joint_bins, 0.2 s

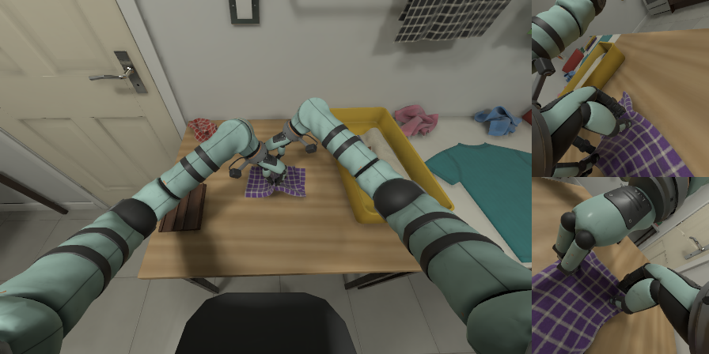R joints 63 20 -33 62 102 -93 -26, 570 -26 60, 0 0 -100, 3 100 0, 0, tips 14 35 103, 18 47 105, 3 46 104. L joints 55 20 -38 85 97 -93 -11, 484 -26 59, 0 0 -100, 3 100 0, 0, tips 14 -34 104, 18 -46 105, 4 -44 104. Torso joints 234. Base. Head 0 46. Camera 145 0 549, 59 0 -81, 0 -100 0

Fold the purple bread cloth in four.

128 128 128 128 128 128 128 0 128 128 128 128 128 128 128 128 128 128 128 128 129 128 128 129 1 128 128 128 128 128 128 128 128 128 128 128 128 128 128 128
